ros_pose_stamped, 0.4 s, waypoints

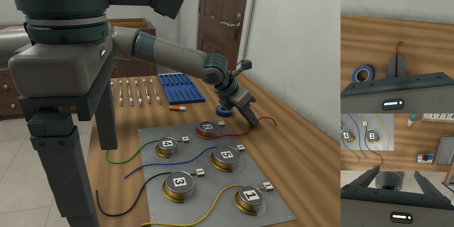R 568 -78 1021, 0 0 -100, 0 -100 0, 128. L 974 346 818, 64 10 -76, 30 -94 13, 4. Camera 638 -288 1228, 7 86 -50, 100 -8 1
right_pose: {position: {x: 0.5682, y: -0.0778, z: 1.0206}, orientation: {x: 1.000, y: 0.000, z: -0.001, w: 0.001}}
right_gripper: {position: 0.1280}
left_pose: {position: {x: 0.9739, y: 0.3461, z: 0.8182}, orientation: {x: 0.924, y: 0.167, z: 0.344, w: 0.010}}
left_gripper: {position: 0.0036}

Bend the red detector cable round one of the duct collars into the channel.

right_pose: {position: {x: 0.5684, y: -0.0782, z: 1.0206}, orientation: {x: 1.000, y: 0.000, z: -0.001, w: 0.001}}
left_pose: {position: {x: 0.9864, y: 0.3500, z: 0.8178}, orientation: {x: 0.925, y: 0.167, z: 0.342, w: 0.012}}
left_gripper: {position: 0.0054}
